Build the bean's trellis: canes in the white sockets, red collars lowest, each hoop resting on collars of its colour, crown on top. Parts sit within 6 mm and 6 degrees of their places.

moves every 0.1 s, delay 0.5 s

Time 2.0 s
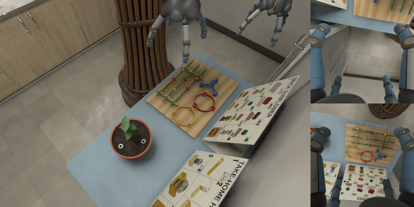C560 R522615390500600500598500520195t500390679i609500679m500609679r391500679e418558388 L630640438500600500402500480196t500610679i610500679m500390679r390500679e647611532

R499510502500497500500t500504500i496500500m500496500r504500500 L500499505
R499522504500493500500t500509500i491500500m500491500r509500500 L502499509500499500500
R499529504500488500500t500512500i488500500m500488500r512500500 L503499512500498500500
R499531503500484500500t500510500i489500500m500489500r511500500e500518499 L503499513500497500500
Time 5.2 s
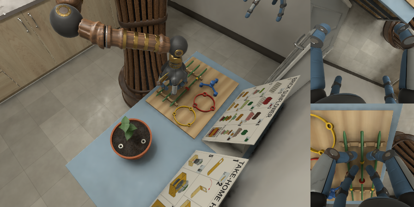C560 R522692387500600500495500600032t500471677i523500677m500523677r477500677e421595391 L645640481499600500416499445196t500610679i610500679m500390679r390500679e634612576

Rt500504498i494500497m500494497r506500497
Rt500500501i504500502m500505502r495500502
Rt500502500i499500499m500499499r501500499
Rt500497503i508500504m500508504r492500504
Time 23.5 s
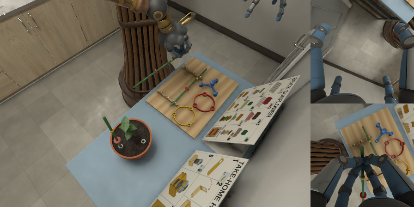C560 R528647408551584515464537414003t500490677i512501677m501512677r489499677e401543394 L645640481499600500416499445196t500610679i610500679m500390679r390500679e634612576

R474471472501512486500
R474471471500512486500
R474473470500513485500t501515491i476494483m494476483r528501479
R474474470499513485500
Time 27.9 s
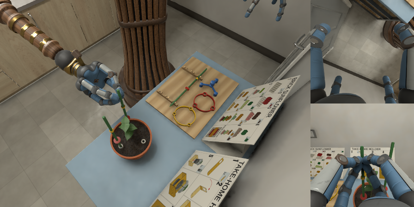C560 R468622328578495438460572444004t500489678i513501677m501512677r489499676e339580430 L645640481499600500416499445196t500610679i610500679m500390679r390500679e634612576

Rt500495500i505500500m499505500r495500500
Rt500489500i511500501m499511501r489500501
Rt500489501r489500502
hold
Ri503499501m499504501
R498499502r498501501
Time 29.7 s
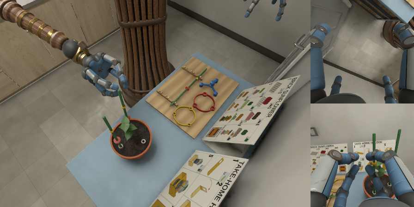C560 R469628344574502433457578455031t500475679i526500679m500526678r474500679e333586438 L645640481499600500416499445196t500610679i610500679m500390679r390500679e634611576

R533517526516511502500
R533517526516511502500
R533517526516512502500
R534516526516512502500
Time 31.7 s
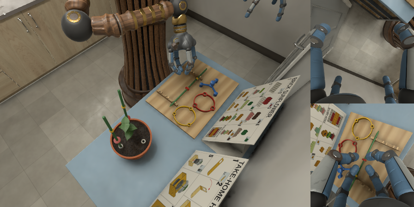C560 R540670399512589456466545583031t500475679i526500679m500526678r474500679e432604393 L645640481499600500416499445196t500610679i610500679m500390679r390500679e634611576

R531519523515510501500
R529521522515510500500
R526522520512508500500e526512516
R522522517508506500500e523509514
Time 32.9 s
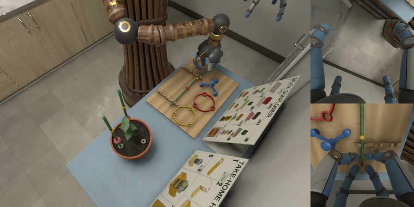C560 R571693423499600500495500600031t500475679i526500679m500526678r474500679e468622410 L645640481499600500416499445196t500610679i610500679m500390679r390500679e634611576

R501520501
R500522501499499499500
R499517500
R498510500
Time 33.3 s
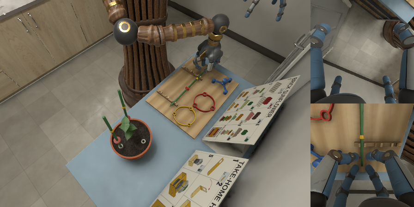C560 R571693423500600500495500600031t500475679i526500679m500526678r474500679e467622410 L645640481499600500416499445196t500610679i610500679m500390679r390500679e634611576

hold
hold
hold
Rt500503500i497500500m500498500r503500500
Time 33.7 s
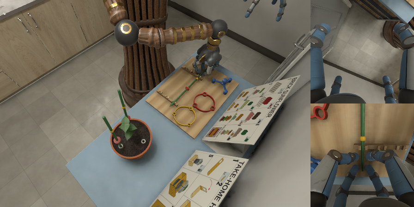C560 R572702423500600500494500600031t500475679i526500679m500526678r474500679e467626412 L645640481499600500416499445196t500610679i610500679m500390679r390500679e634611576

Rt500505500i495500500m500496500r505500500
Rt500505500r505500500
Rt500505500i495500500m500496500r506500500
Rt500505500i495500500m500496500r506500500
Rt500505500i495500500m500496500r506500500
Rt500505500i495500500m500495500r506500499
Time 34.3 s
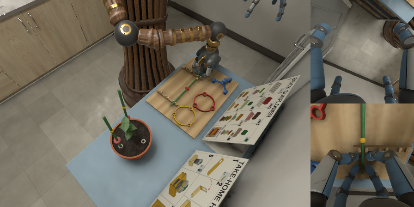C560 R572703423501600500495501600029t500476679i525500679m500525679r475500679e467626412 L645640481499600500416499445196t500610679i610500679m500390679r390500679e634611576

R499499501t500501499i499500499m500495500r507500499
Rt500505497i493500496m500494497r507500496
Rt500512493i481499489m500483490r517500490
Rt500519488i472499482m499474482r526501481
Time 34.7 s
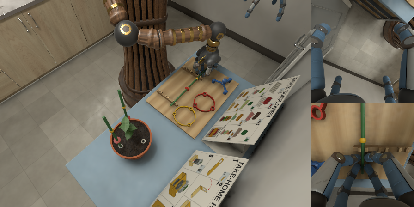C560 R572703423501600499495501600017t500483679i519500679m500520679r482500680e467626412 L645640481499600500416499445196t500610679i610500679m500390679r390500679e634611576

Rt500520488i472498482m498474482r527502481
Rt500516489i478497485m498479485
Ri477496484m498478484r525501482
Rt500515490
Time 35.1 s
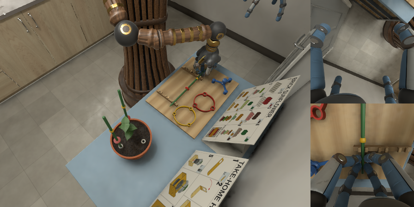C560 R572703423501600499495501600011t500486678i516501678m501516678r487499678e467626412 L645640481499600500416499445196t500610679i610500679m500390679r390500679e634611576

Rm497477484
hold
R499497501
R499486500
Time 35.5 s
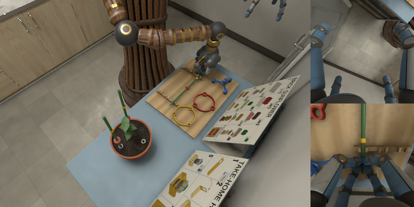C560 R572702423501600499495501600004t500489676i512502676m501513676r490499676e467626412 L645640481499600500416499445196t500610679i610500679m500390679r390500679e634611576

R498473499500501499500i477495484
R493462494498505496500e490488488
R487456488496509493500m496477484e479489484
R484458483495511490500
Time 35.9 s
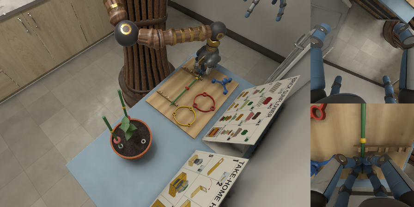C560 R572702423501600500495501600004t500489676i512502676m501513676r490499676e467626412 L645640481499600500416499445196t500610679i610500679m500390679r390500679e634611576

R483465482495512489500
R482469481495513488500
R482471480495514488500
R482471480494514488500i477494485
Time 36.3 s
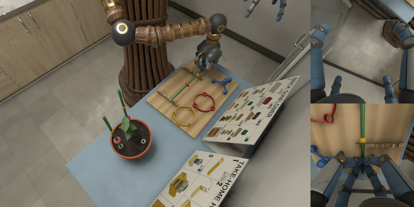C560 R569687420507600496502504600004t500489676i512502676m501513676r490499676e461622407 L645640481499600500416499445196t500610679i610500679m500390679r390500679e634611576

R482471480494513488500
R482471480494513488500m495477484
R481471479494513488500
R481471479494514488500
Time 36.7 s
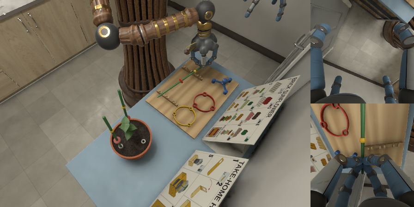C560 R563673411523596485523509597004t500489676i512502676m501513676r490499676e445624404 L645640481499600500416499445196t500610679i610500679m500390679r390500679e634611576

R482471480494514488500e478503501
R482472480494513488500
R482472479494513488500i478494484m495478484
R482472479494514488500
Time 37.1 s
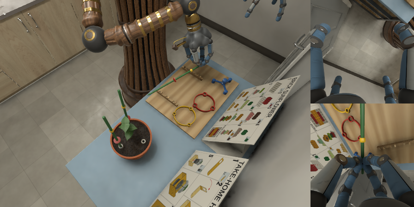C560 R555660401536589471544511589004t500489676i512502677m501513676r490499676e431627404 L645640481499600500416499445196t500610679i610500679m500390679r390500679e634612576

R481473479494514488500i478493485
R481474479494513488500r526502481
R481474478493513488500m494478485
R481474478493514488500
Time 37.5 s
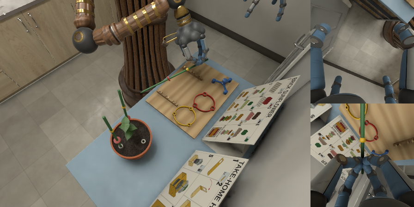C560 R548647391544578456563508577004t500489676i512502676m501513676r490499676e421629405 L645640481499600500416499445196t500610679i610500679m500390679r390500679e634612576

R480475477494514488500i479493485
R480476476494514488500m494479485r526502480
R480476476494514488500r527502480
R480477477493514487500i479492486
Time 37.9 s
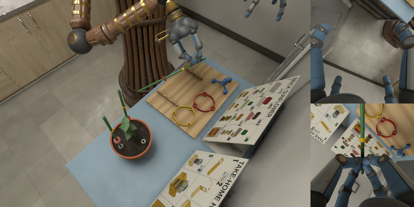C560 R540635380547565440578501562004t500489676i512502676m501513676r490499676e414633408 L645640481499600500416499445196t500610679i610500679m500390679r390500679e634612576

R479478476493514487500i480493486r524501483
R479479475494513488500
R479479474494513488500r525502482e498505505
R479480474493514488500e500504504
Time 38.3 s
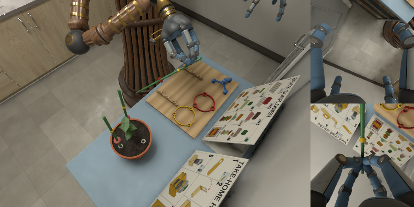C560 R531623368542549424590488543004t500489676i512502676m501513676r490499676e410637412 L645640481499600500416499445196t500610679i610500679m500390679r390500679e634612576

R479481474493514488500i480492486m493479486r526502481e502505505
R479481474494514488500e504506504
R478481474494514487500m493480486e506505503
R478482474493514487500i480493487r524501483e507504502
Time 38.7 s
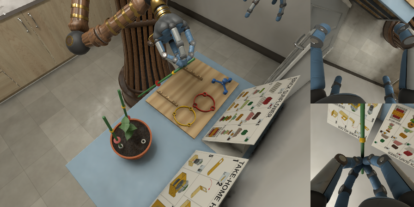C560 R523614357535536414593476528004t500489676i512502676m501513676r490499676e408641415 L645640481499600500416499445196t500610679i610500679m500390679r390500679e634612576

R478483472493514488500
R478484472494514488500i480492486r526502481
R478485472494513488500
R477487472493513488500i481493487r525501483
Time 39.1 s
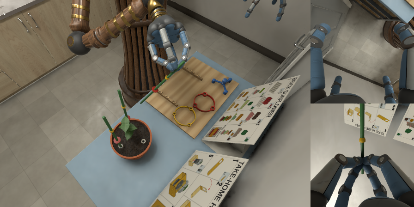C560 R512604343520521404590458509004t500489676i512502676m501513676r490499676e409643417 L645640481499600500416499445196t500610679i610500679m500390679r390500679e634612576

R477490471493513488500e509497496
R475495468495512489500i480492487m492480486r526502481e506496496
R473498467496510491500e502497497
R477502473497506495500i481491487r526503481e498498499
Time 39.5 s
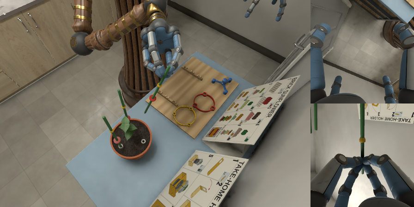C560 R504598332504512401583444497004t500489676i512502677m501513676r490499676e413644417 L645640481499600500416499445196t500610679i610500679m500390679r390500679e634611576

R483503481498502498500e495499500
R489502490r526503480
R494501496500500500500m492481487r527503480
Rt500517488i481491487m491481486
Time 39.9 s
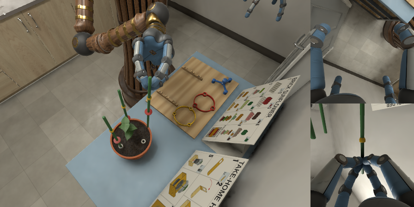C560 R491596316487504401571430488004t500489676i512501677m501513676r490499676e415643416 L645640481499600500416499445196t500610679i610500679m500390679r390500679e634611576

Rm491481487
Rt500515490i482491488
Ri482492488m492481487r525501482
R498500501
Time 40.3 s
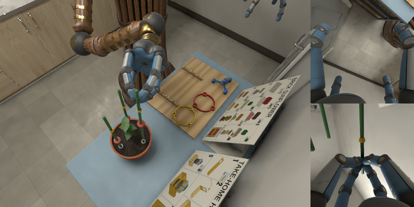C560 R488597311486503401570430487004t500489676i512501677m501513676r490499676e412643416 L645640481499600500416499445196t500610679i610500679m500390679r390500679e634612576

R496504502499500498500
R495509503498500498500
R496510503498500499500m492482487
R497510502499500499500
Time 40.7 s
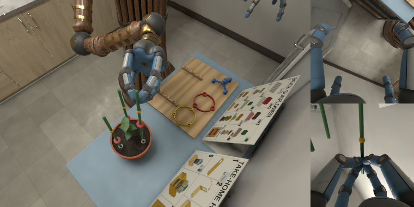C560 R488597311486503401570430488003t500490676i512501677m501513676r490499676e412643416 L645640481499600500416499445196t500610679i610500679m500390679r390500679e634612576

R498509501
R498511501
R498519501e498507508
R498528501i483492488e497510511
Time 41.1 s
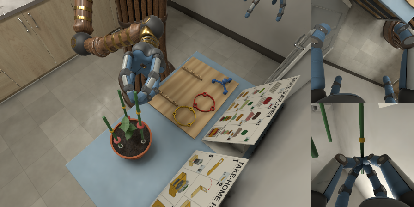C560 R487601312486502401569428489003t500490676i512501677m501513676r490499676e412646419 L645640481499600500416499445196t500610679i610500679m500390679r390500679e634612576

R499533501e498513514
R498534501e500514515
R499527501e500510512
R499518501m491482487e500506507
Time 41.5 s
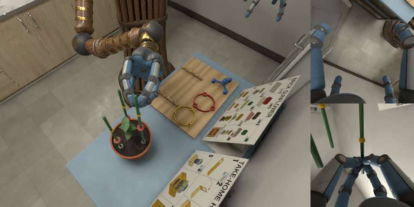C560 R487606312486502401568428489003t500490676i512501677m501513676r490499676e411649422 L645640481499600500416499445196t500610679i610500679m500390679r390500679e634611576

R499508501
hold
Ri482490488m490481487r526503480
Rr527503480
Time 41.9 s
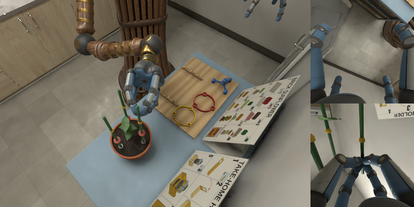C560 R487621312486501401568428489003t500490676i512501677m501513676r490499676e410654429 L645640481499600500416499445196t500610679i610500679m500390679r390500679e634611576

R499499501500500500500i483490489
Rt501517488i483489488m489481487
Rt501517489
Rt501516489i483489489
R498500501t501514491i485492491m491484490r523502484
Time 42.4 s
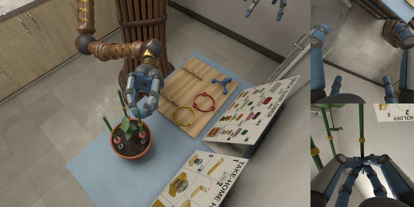C560 R487622312486501401568428490004t500490676i512501676m501513676r489499676e410655429 L645640481499600500416499445196t500610679i610500679m500390679r390500679e634612576

Rt500506497i494496497m496493496r510501494
Rt500499500i501500500m500501500r499500500
Rt500498500i501500500m500501500r498500500
Rt500498500i502500500m500502500r498500500
Rt500494500i505499500m500505500r493501500
Rt500489501i510499501m500510501r488501501
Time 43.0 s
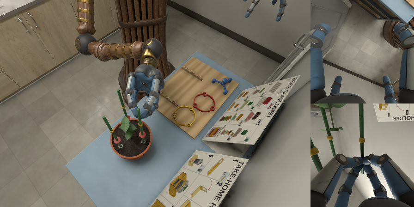C560 R487622312486501401568428490004t500490676i512501677m501513676r489500676e410655430 L645640481499600500416499445196t500610679i610500679m500390679r390500679e634611576

Rt500489502i510499502m499509502r489500502
Ri508499502
Rt500496501m499503501
Rt500498501r498500501
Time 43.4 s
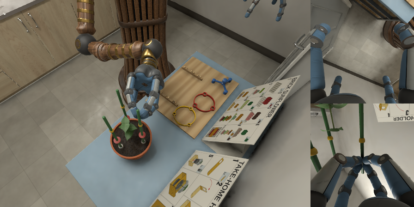C560 R487622312486501401568428489009t500487676i514501677m501515677r487500677e410655430 L645640481499600500416499445196t500610679i610500679m500390679r390500679e634612576

hold
Ri501500500r499500500
hold
hold
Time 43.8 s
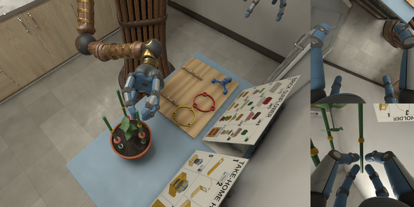C560 R487622312486501401568428489029t500476678i524500679m500524678r476500678e410655430 L645640481499600500416499445196t500610679i610500679m500390679r390500679e634612576

hold
hold
R498499501
hold
hold
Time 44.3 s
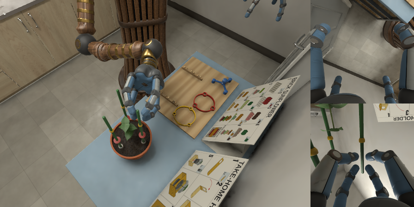C560 R487622312486501401568428489031t500474679i525500679m500525678r475500679e410655430 L645640481499600500416499445196t500610679i610500679m500390679r390500679e634612576

R501500513t500498500i502500500m500502500r498500500
R504502526502500499500t500493500i507500500m500508500r492500500
R511506533507502499500t500488500i513500500m500513500r487500500
R518508532511505498500t500484500i517500500m500517500r483500500
R519509525515507497500t500482500i519500501m500519501r482500501e531492485
R517508516518507496500t500482500i519500501m500519501r481500501e532485479
R516508512519507496500t500482500i519500500m500519500r481500500e534483478
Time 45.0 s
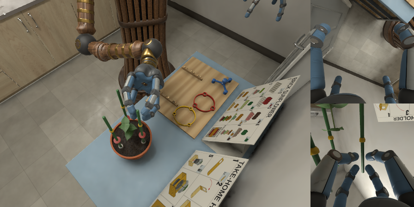C560 R487623315486502401568428489033t500473679i526500679m500526678r474500679e411658432 L645640481499600500416499445196t500610679i610500679m500390679r390500679e634612576

R516508512518507495500t500482500i519500500m500519500r481500500e535482480
R516508512518507495500t500482500i519500500m500519500r481500500
R516508510518507494500t500482500i519500500m500519500r481500500
R516509510518507494500t500482500i519500500m500519500r481500500
